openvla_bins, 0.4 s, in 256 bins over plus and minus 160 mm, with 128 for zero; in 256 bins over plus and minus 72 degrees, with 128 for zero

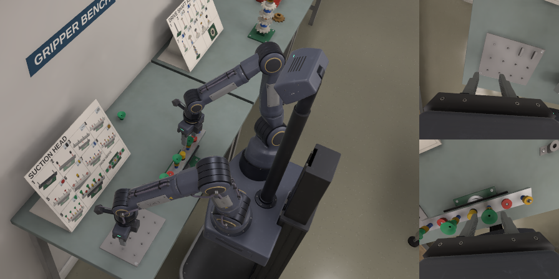R -83 -5 1817, -12 61 78, 60 -58 55, 52. L -287 332 1546, -12 62 77, 26 -73 63, 45. Base. Camera 1571, 12 -62 -77

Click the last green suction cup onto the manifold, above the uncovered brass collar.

95 105 136 131 123 127 122 128 128 128 128 128 128 105 128 128 128
